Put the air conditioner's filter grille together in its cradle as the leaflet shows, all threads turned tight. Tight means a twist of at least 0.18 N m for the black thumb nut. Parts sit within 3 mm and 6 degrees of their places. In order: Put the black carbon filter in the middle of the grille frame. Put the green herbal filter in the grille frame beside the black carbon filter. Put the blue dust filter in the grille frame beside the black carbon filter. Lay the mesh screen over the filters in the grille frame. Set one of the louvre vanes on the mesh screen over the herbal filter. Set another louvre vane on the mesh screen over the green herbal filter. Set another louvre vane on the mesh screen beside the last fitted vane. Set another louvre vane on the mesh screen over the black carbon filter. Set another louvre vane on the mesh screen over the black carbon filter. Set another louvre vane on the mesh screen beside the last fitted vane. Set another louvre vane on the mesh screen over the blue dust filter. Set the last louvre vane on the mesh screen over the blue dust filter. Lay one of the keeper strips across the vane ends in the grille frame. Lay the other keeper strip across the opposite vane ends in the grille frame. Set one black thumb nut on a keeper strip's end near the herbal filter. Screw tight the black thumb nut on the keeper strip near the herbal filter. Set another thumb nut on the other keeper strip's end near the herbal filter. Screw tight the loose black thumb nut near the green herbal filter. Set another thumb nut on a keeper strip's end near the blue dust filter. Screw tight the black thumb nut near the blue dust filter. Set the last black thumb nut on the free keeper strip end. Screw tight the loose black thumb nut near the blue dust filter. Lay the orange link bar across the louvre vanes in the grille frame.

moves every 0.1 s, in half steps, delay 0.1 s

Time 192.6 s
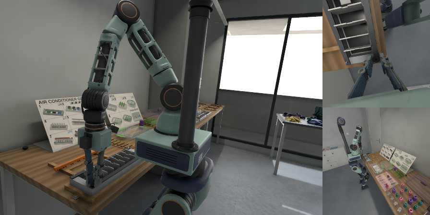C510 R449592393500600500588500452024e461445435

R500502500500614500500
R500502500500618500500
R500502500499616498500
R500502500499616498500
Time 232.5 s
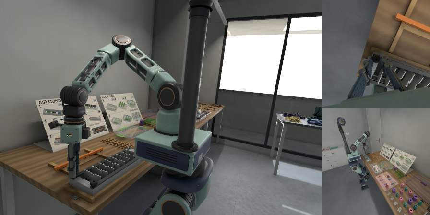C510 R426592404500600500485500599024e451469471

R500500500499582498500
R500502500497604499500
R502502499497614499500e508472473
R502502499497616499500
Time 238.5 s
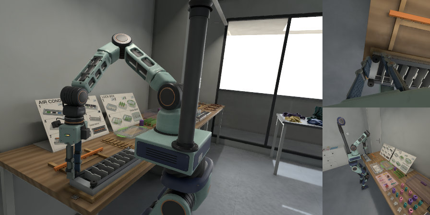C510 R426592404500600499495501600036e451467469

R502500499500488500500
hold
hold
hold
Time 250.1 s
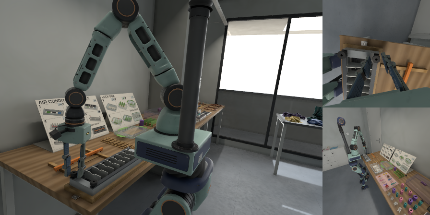C510 R426593404499600500400499495036e463444422

R500500500502386499500
R500500500502384499500
R500500500501386502500e486508545
R500500500501386502500
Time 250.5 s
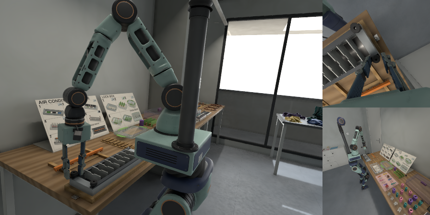C510 R426593404499600499441499420036e461445430

R500500500501386502500
R500500500501384502500
R501500502503384501500
R500500500503386501500
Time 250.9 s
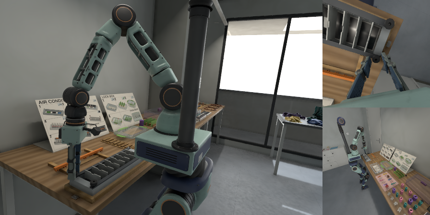C510 R427592404498600499524499403036e459447439

R499500498502386499500e485524552
R500500500502384499500
R499502503501384502500
R500502500501384502500
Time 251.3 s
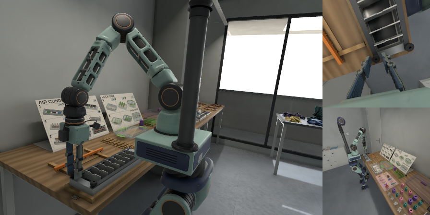C510 R426592404499600499590500456036e456452449

R500500500503382501500e487530547
R500500500501384502500
R500500500501384502500
R500500500503384501500
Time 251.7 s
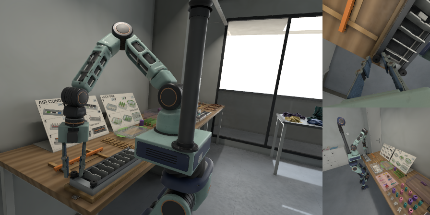C510 R426592404499600499591501541036e453458459

R500500500503384501500e489532535
R501500502503384501500
R501500502501388502500
R502502499500410500500
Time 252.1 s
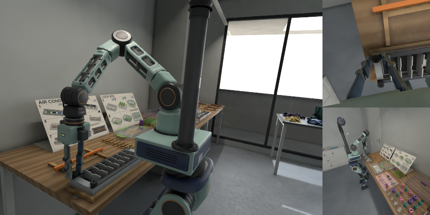C510 R426592405499600500527500596036e451465466

R500502500500434500464e492522518
R500500500500466500500
R499500498500488500500
R500500500
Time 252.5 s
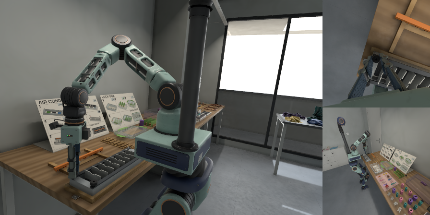C510 R426592404500600499485501599024e450469470

hold
hold
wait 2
R500500500500522500500
R500500500500548500500
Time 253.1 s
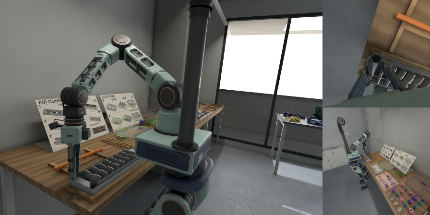C510 R426592404500600499485501599023e450469470

R500500500500572500500
R500500500499592498500e507480480
R500500500497602499500
R500500500497604499500
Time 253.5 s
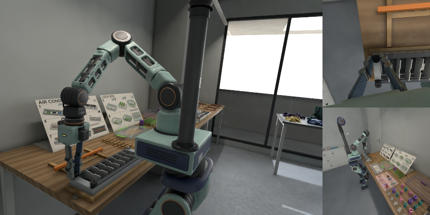C510 R426593404500600500536500593023e451465466

R500500500497604499500e507476475
R500500500497602499500
R500500500497602499500
R501500497497604499500
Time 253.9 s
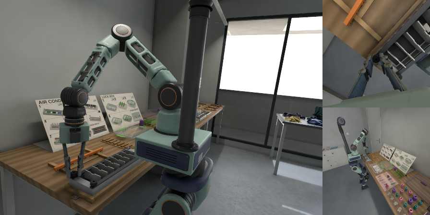C510 R426593405500600500591500541023e453459460

R501500497497604499500
R500500500497602499500e510480468
R500502500497602499500
R500502500497602499500
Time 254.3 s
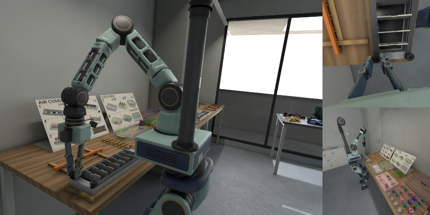C510 R426593404499600499593500464023e455453452

R500502500499596498500
R499502498499590498500
R499502498499574498500e506492478
R499502498497560499500
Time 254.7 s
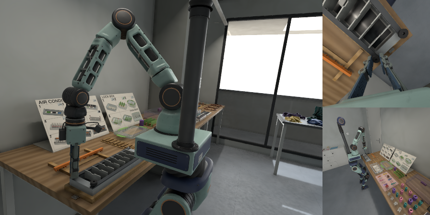C510 R426593404498600499547500412023e457449443

R500502500497536499500
hold
hold
R499500498500502500513
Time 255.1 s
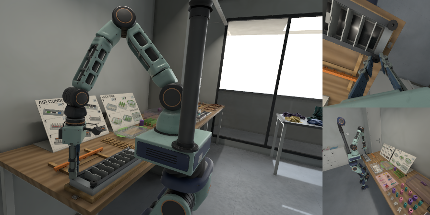C510 R427593404498600499521499402023e458448441

hold
hold
hold
R501498502
